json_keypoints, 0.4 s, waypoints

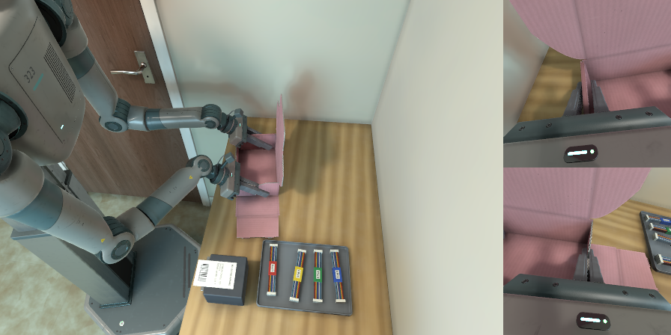R 579 25 802, 80 -9 -60, -11 -99 0, 2. L 622 248 805, 78 -7 -62, -11 -99 -3, 20. Base. Camera 512 -639 1794, 3 62 -78, 99 -11 -5
{"right": {"points": [483.6, 35.5, 873.6, 580.4, 36.1, 801.7, 578.0, 14.1, 801.8]}, "left": {"points": [528.2, 256.1, 880.0, 619.7, 228.1, 804.9, 624.0, 267.8, 806.0]}, "base": [0.0, 0.0, 0.000]}

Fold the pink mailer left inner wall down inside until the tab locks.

{"right": {"points": [484.3, 34.9, 874.2, 580.3, 35.8, 801.4, 578.4, 15.7, 801.4]}, "left": {"points": [525.6, 250.8, 861.0, 623.7, 228.9, 791.7, 628.2, 272.6, 798.6]}, "base": [0.1, 0.0, 0.000]}
